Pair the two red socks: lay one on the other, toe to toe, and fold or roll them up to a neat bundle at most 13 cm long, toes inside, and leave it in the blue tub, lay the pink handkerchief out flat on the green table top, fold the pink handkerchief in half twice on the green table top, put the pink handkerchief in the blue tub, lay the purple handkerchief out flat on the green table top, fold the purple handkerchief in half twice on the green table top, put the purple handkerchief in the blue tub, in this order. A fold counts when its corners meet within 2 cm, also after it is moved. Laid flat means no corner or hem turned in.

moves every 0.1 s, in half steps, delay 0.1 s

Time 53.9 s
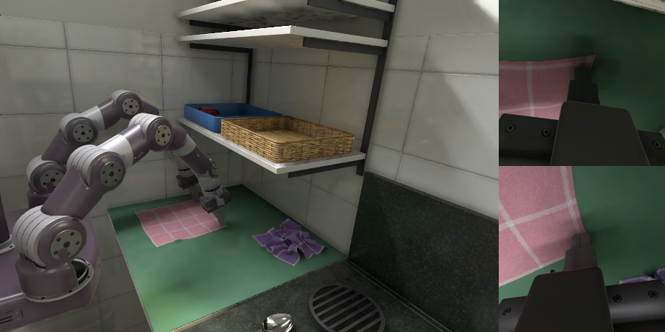C519 R483638492524596516579471554010e439541433 L453637538524596516579471553010e399534495

R426464445487500520500 L422462444485500521500
R421470441484500525510 L416468442482500525511
R419474439482500527500 L416472442482500527500
R425474442482500525500 L420472443484500525500
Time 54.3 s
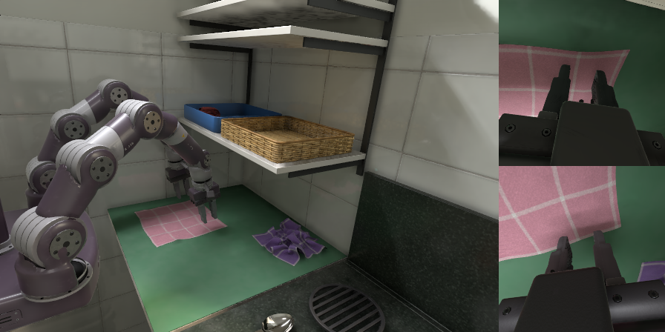C519 R468631480510599507582488555030e434532427 L437630527510599506582489555030e392526490

R451482462488500516500 L447480462490500516500
R479492485
hold
R500500498500500502500
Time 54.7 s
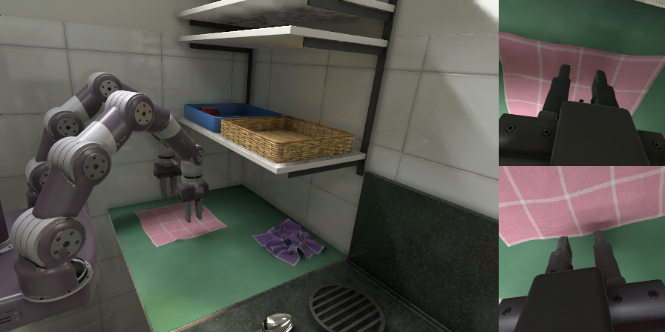C519 R459628474501600500583499556030e432530425 L428627521501600500583499556030e389523488

hold
hold
R498498498
hold
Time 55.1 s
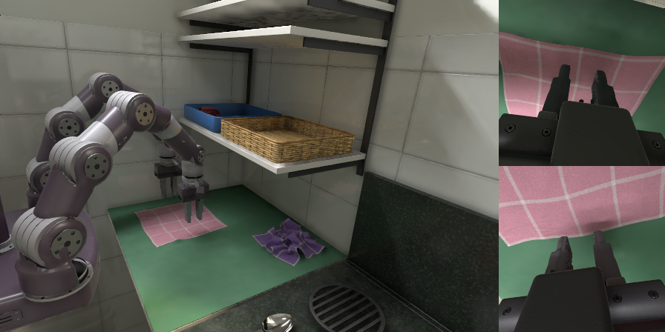C519 R459628474500600500583500556030e433530425 L428627521500600500583500556030e389523488

R498518502500500500512 L501518494500498500512
R493550505 L507550489
R493566505 L509564488500498500512
R495556503 L508554492500498500500
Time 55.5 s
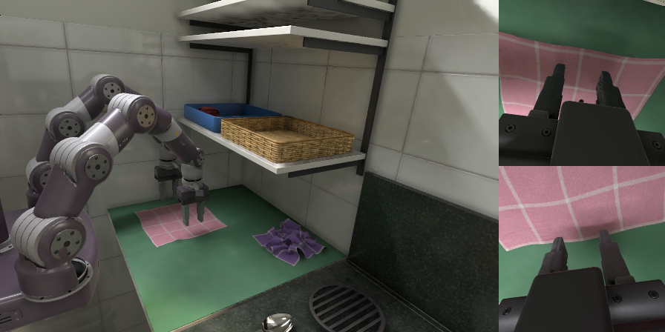C519 R459635475500600500583500556042e434534429 L429634520500600500582500557044e393528490

R496534499 L501534494500498500500
R497520497 L499520496
R498510498500500500503 L499510496
hold
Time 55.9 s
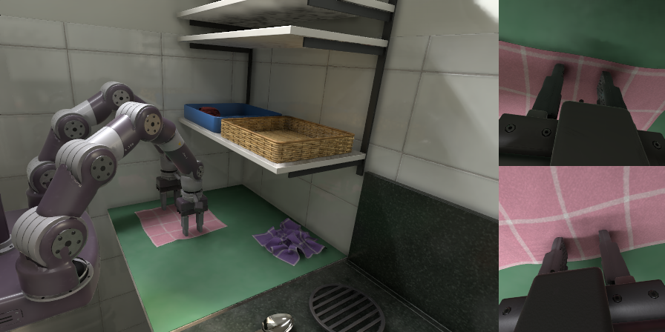C519 R458642475500600500583500556042e435537431 L430641519500600500582500558044e396530491

hold
R498506498
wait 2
R498508498
R498508498500500502490 L498508498498500500490
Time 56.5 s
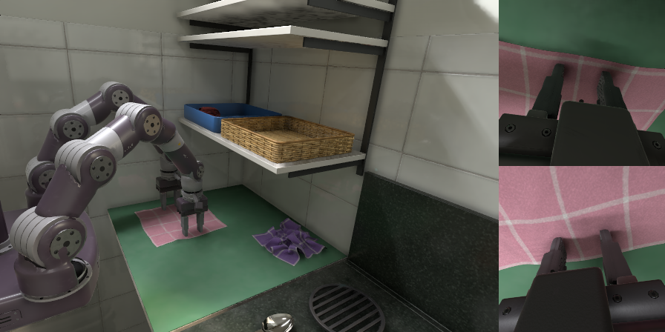C519 R458642475500600500583500556044e435537431 L430641519500600501582499558044e396530491

L498508498498500500490
R498506498500500502490 L497508497498500502490
hold
R499508496500500502490 L497508495498500502490
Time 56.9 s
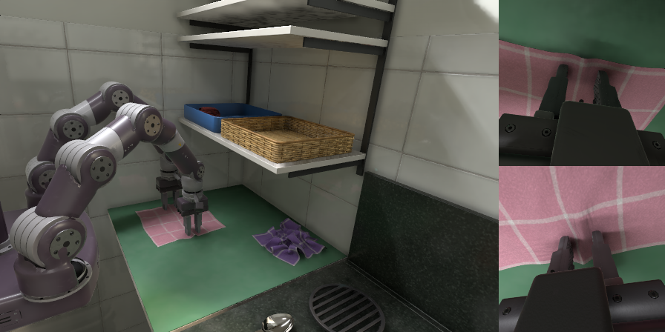C519 R459642476499600500583501556026e435537431 L430641519500600500582499558026e396530491

hold
R497506495498500500492 L495508495498500500491
R497508495
R497508495500500502495 L495508495498500502495
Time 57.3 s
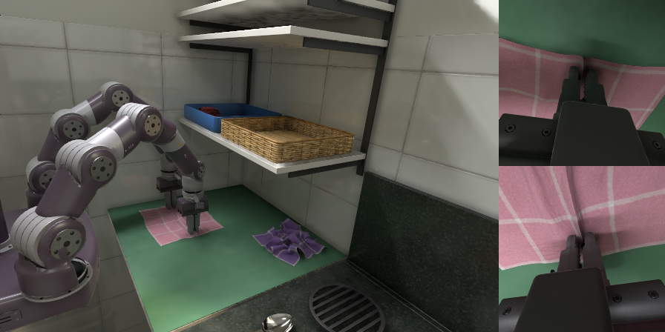C519 R459642476500600500583500556009e435537431 L430641519501600500582499557010e396530491

L497508495498500502495
R497506495 L497506497
R497504495
R497502495 L497504497
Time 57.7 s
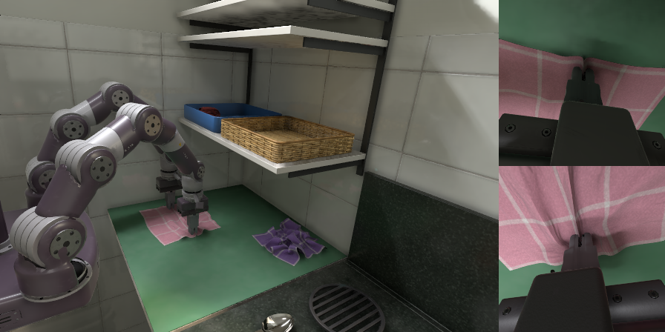C519 R459642476499600500583501556002e435537431 L430641519501600500582499557002e396530491

R497500495 L497502497
R497496495 L497498497
R498486498 L497486497
R498476498 L498476498
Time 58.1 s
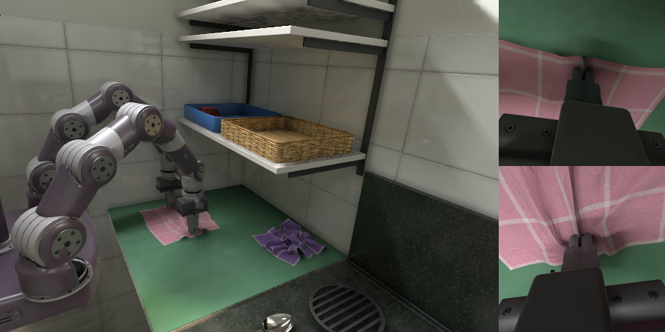C519 R458642475499600499583501556002e435536431 L430641519500600499582500557002e395530491

R498480498 L498480498
hold
hold
hold
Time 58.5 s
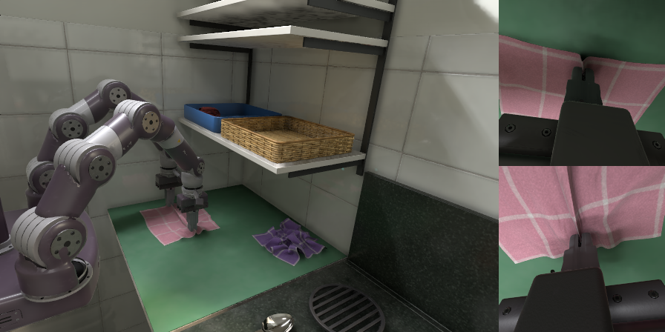C519 R458639475499600500583501556002e435535430 L430638519500600499582500557002e394528490

R505458487510506484500 L510458494511506486500
R508418475520510467500 L519418488521510470500
R506398464523510460500 L523398480525512462500
R504402462521514462500 L529404480523516462500
